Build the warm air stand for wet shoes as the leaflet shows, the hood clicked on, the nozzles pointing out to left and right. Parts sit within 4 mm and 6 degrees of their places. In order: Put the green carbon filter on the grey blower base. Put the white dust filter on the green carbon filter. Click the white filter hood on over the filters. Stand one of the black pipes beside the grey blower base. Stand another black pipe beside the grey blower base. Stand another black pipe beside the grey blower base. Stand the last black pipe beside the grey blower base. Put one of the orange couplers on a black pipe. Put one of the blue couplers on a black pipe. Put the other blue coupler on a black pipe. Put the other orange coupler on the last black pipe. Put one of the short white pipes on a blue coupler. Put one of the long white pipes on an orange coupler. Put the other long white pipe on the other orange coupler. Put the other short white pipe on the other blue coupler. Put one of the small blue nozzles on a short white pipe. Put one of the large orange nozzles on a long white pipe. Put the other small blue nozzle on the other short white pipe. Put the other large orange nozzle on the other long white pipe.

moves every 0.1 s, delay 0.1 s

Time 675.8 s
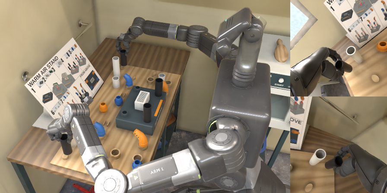C541 R467715596500600501424499565029t515525624i524569625m507568625r490541558l479541552e561668558 L418716438500600500592500460029t515475624i524430625m506432625r490459557l479459552e478679358

R531481454500480499500 L546482517500506500500t503471490i498517495m500513495r500499499l500499499
R529482451499480499500 L547484520500506500500t503468488i498519494m500515494
R525486448499480499500r500501499 L546486523500506499500t504464485i497520493m500516493r500499499e497496511
R522487447499480500500 L544486526500506499500i497520494e496495516
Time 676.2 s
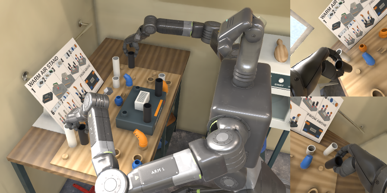C541 R480708578500600501410499543029t515525624i524569625m507568625r490542557l478542552e579665562 L437709445499600500588500453029t515475624i524430625m506432625r490458556l478458551e477679358

R518487445499480500500 L544487529500507499500e495496522
R515489445499480500500 L542489531500506500500t503468488i498518495m499514495r499499500
R511491443499479499500 L540490534500506500500t502475492i499515496m500511496
R508491442499479499500 L538490537500506500500
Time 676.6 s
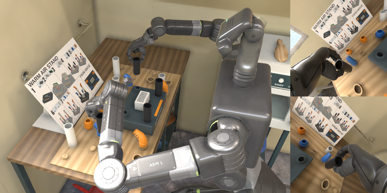C541 R487703557499600501401499516029t515525624i524569625m507568625r490542556l478542551e588662563 L454704458500600500584500446029t515475624i523430625m506432625r490457556l478458551e476677366

R504493445499482500500e495497500 L536492538500506499500i498515496
R501495450499485500500 L533493539500506499500
R499498460500489500500 L529495537501506500500t503475492
R499502470 L524497534
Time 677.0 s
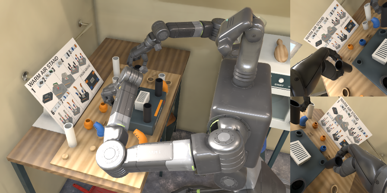C541 R488701536500600500400500492029t515525624i524569625m507568625r490542556l478542551e587661563 L468701474501600500579499439029t515475624i524430625m507431625r489457556l478458551e475676382

R499503484 L517500526500502500500
R500504493499500500500 L512502518500501500500e503497519
L506503508
Rt505537485r499501499l500500499 L502503502
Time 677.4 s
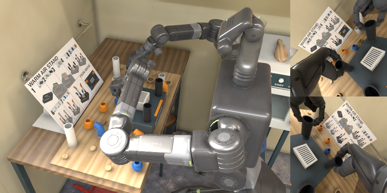C541 R488703530500600500401500490029t515525624i524569625m507568625r490542556l478542551e584663563 L474702484500600499577499436029t515475624i524430625m507431625r489457556l478458551e477675393

hold
hold
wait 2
R501500499 L501500499
R501502499 L501502498501500501500
